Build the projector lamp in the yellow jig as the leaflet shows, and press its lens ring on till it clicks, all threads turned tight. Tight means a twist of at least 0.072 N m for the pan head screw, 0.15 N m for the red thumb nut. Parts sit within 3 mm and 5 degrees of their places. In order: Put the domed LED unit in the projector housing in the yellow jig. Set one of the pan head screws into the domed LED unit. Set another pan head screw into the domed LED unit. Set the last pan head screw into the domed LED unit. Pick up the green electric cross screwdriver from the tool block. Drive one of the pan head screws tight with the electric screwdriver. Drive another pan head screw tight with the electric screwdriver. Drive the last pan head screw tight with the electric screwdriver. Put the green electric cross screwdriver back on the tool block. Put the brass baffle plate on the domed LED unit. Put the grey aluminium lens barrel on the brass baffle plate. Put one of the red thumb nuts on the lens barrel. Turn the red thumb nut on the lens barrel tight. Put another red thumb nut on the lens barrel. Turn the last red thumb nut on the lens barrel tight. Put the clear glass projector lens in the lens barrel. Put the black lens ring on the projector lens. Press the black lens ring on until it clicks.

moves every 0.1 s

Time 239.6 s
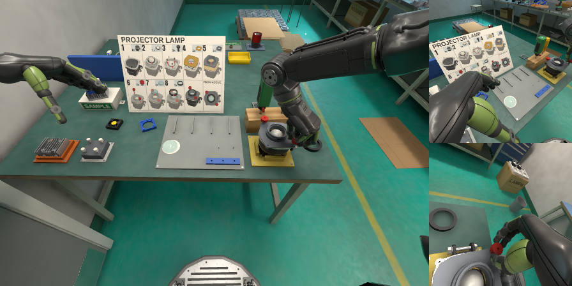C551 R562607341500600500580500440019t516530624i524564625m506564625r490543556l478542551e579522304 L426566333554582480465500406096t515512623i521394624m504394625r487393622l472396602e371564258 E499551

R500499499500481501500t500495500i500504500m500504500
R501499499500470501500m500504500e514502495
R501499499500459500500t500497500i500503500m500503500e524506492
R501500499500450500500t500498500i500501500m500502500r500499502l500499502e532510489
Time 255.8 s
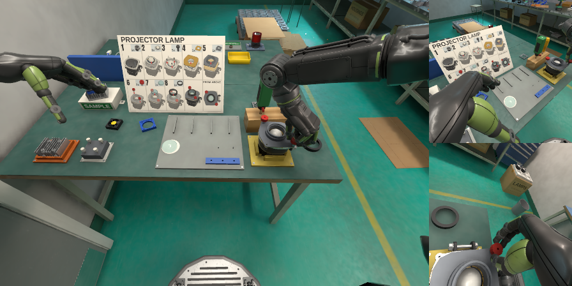C551 R562607341500600500581500441018t515530624i524563626m507563626r490543556l478542551e583525305 L425565333554582480465500406096t515512623i521394624m504394625r487393622l472396602e370564258 E499551

Rt501504499i499496499r500499501
Rt501503500i499497499m499497499r500499501l501499501
Rt501502500r500499502l501499502
Rt501501499i499498499m500498499r500500501l500500501
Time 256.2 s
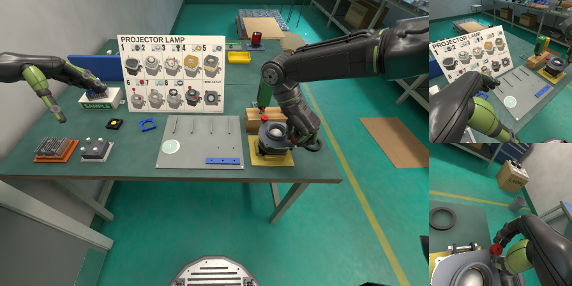C551 R562606341500600500579500438019t515529624i524563626m506563626r490542558l479541553e581524305 L425565333554582480465500406096t515512623i521394624m504394625r487393622l472396602e370564258 E499551

R500499499500499500500t500501500i500499500m501500500r500500499l500501499
R500499499500496500500t500499500i500501500m501502500e497496500
R501499499500488500500t500497500i500504500m500504500e498494499
R501500499500479501500t500494500i500507500m500507500r500500501l500500501
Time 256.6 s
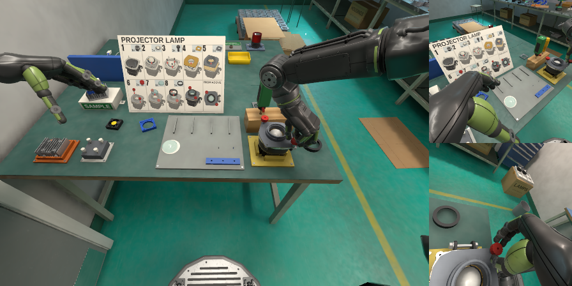C551 R562607341500600500586500448024t515528624i524566626m507566626r490542557l478542552e581523305 L426566333554582480465500406096t515512623i521394624m504394625r487393622l472396602e371564258 E499551

R502500499500467501500t500496500l500500503e512498494
R502499499500456500500i500502499m500503499r500499506l501498505e523504491
R502499499501449500500m500500499l500499503e533510488
R501500499501445501500i500499500r500500504e541515483
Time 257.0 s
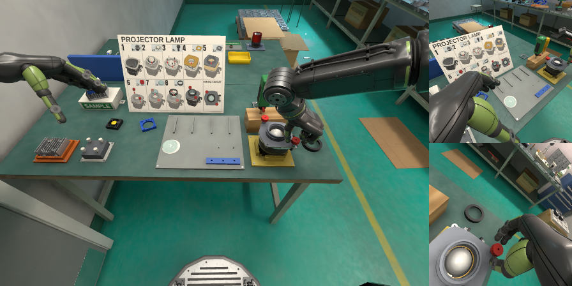C551 R562607341500600500599500513031t515524624i524570625m507570625r490541562l478540556e590524301 L426566333554582480465500406096t515512623i521394624m504394625r487393622l472396602e371564258 E499551

R501500499500443501500r500500502l501499503e544516478
R501499499500442500500r500500502e546517471
R501499500501442500500l501499503e548521464
R502500499501443500500r500500501
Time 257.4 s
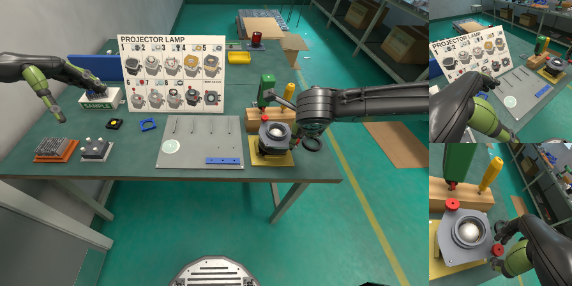C551 R562607341500600500555500584031t515524624i524570626m507570625r490541565l479539559e610531289 L425565333554582480465500406096t515512623i521394624m504394625r487393622l472396602e371564258 E499551

R502499499500444500500r500499501
R502499499500446500500
R502500499500453500500r500499501
R502500500500460501500e513503477
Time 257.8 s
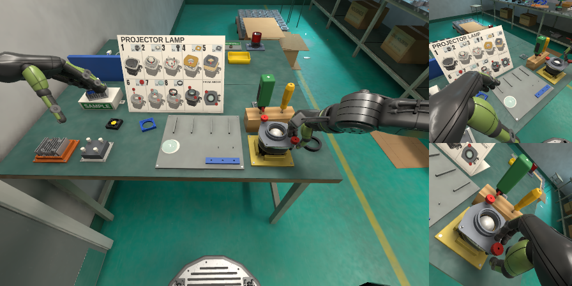C551 R563607341501600501484500599031t515524624i524570626m507570625r490540566l479539559e623537272 L425565334554582480465500406096t515512623i521394624m504394625r487393622l472396602e370564258 E499551

R501500500499463501500
R500499500500465500500
R501499499500467500500e503506496
R501499499500468500500e503514499
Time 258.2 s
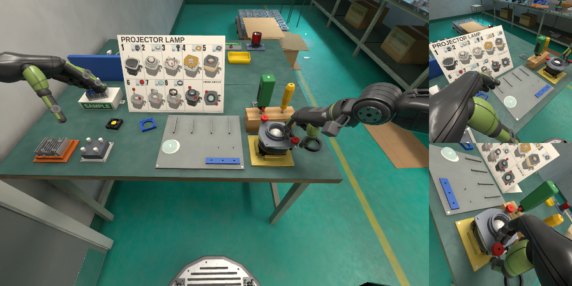C551 R563607342501600501438500579031t515524624i524570626m507570625r490540566l479539559e626538268 L425565334554582480465500406096t515512623i521394624m504394625r487393622l472396602e371564258 E499551

R500499499500467501500e501521504
R500499499500465501500e499523508
R500499499500463501500e496523513
R500499499500460500500e491522521
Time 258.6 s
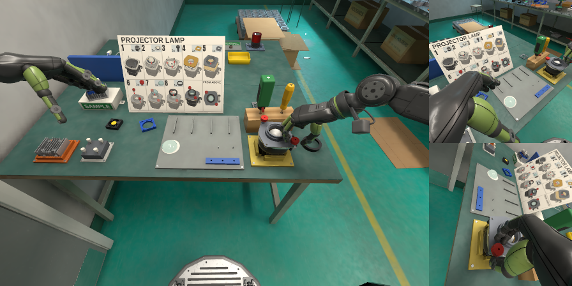C551 R563607342500600501407500538031t515524624i524570626m507570625r490540566l479539559e625548271 L425566334554582480465500406096t515512623i521394624m504394625r487393622l472396602e370564258 E499551

R500499499500452500500
R500499499500445500500
R499498500500441501500
R500498500500441500500e463500544
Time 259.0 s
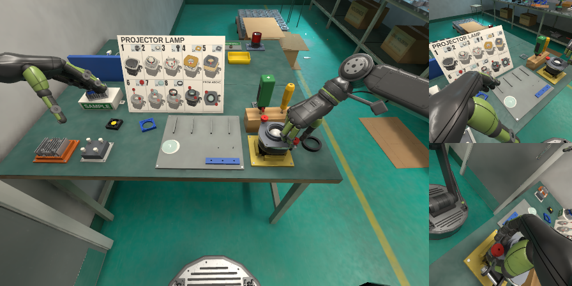C551 R563607341499600501409499459031t515524624i524570626m507570625r490540566l479539559e616553285 L425566334554582480465500406096t515512623i521394624m504394625r487393622l472396602e370564258 E499551

R500498500500441500500e460494541
R500498500500441499500
R500498499500441499500e461495530
R501498499500441499500e464486525
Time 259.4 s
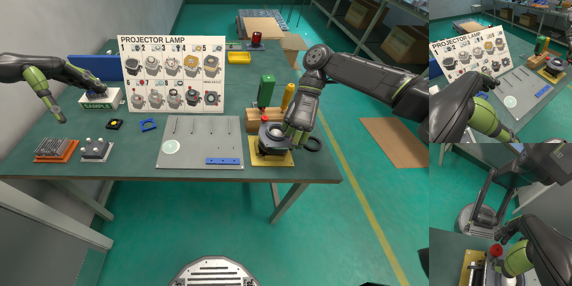C551 R562607341498600500472500404031t515524624i524570626m507570625r490540566l479539559e600552300 L425566333554582480465500406096t515512623i521394624m504394625r487393622l472396602e370564258 E499551

R502498500501441499500e469476519
R502498500501443499500e476477513
R501498500500451499500e483477506
R501498500500463500500
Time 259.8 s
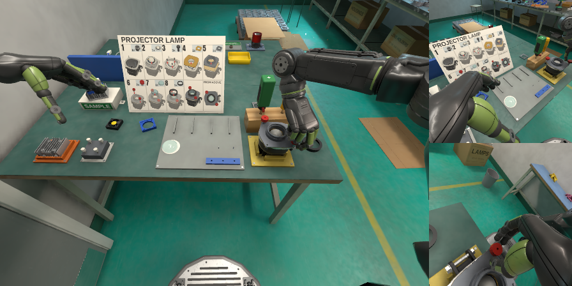C551 R562607341500600500547501412031t515524624i524570626m507570625r490540566l479539559e591542305 L426566333554582480465500406096t515512623i521394624m504394625r487393622l472396602e371564258 E499551

R502499500500480500500
hold
R501499499
hold
Rt500505500i500494500m500495500
